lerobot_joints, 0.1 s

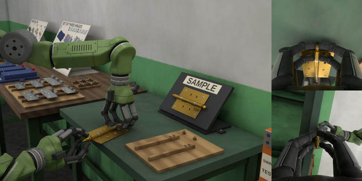R joints -45 -46 7 98 32 42 -59, 353 -72 3, 93 36 -2, -5 21 98, 0, tips 18 -6 146, 18 7 146, -18 13 147, -18 -13 147. L joints -29 4 66 24 143 116 -82, 498 -45 0, -4 -1 -100, 29 -96 0, 4, tips 19 11 130, 18 -10 130, -18 -11 130, -18 12 130. Torso joints 728. Base. Camera 25 -913 415, 50 82 -28, 85 -53 0
{"right_j1.pos": -44.5, "right_j2.pos": -45.5, "right_j3.pos": 7.4, "right_j4.pos": 98.5, "right_j5.pos": 31.9, "right_j6.pos": 42.0, "right_j7.pos": -59.5, "right_grip.pos": 0, "right_thumb_x.pos": 18.4, "right_thumb_y.pos": -6.4, "right_thumb_z.pos": 145.8, "right_index_x.pos": 18.4, "right_index_y.pos": 6.8, "right_index_z.pos": 145.8, "right_middle_x.pos": -18.4, "right_middle_y.pos": 13.5, "right_middle_z.pos": 146.5, "right_ring_x.pos": -18.4, "right_ring_y.pos": -12.7, "right_ring_z.pos": 146.5, "left_j1.pos": -29.4, "left_j2.pos": 4.0, "left_j3.pos": 65.5, "left_j4.pos": 23.6, "left_j5.pos": 142.7, "left_j6.pos": 116.2, "left_j7.pos": -82.5, "left_grip.pos": 3, "left_thumb_x.pos": 18.6, "left_thumb_y.pos": 10.8, "left_thumb_z.pos": 129.8, "left_index_x.pos": 18.4, "left_index_y.pos": -9.5, "left_index_z.pos": 129.8, "left_middle_x.pos": -18.4, "left_middle_y.pos": -11.0, "left_middle_z.pos": 129.9, "left_ring_x.pos": -18.4, "left_ring_y.pos": 12.2, "left_ring_z.pos": 130.1, "t1.pos": 728.0, "forward.pos": 0.0, "left.pos": 0.0, "turn_left.pos": 0.0}

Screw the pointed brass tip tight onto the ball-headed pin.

{"right_j1.pos": -44.0, "right_j2.pos": -44.8, "right_j3.pos": 6.2, "right_j4.pos": 99.0, "right_j5.pos": 29.1, "right_j6.pos": 43.2, "right_j7.pos": -37.9, "right_grip.pos": 0, "right_thumb_x.pos": 18.4, "right_thumb_y.pos": -4.0, "right_thumb_z.pos": 144.7, "right_index_x.pos": 18.4, "right_index_y.pos": 3.3, "right_index_z.pos": 144.1, "right_middle_x.pos": -18.4, "right_middle_y.pos": 7.4, "right_middle_z.pos": 144.6, "right_ring_x.pos": -18.4, "right_ring_y.pos": -7.2, "right_ring_z.pos": 144.6, "left_j1.pos": -29.4, "left_j2.pos": 4.0, "left_j3.pos": 65.6, "left_j4.pos": 23.6, "left_j5.pos": 142.7, "left_j6.pos": 116.3, "left_j7.pos": -82.6, "left_grip.pos": 0, "left_thumb_x.pos": 18.4, "left_thumb_y.pos": 0.5, "left_thumb_z.pos": 123.3, "left_index_x.pos": 18.4, "left_index_y.pos": 10.5, "left_index_z.pos": 113.3, "left_middle_x.pos": -19.4, "left_middle_y.pos": 8.1, "left_middle_z.pos": 117.9, "left_ring_x.pos": -19.4, "left_ring_y.pos": -9.7, "left_ring_z.pos": 115.2, "t1.pos": 728.1, "forward.pos": -0.2, "left.pos": 0.0, "turn_left.pos": 0.0}
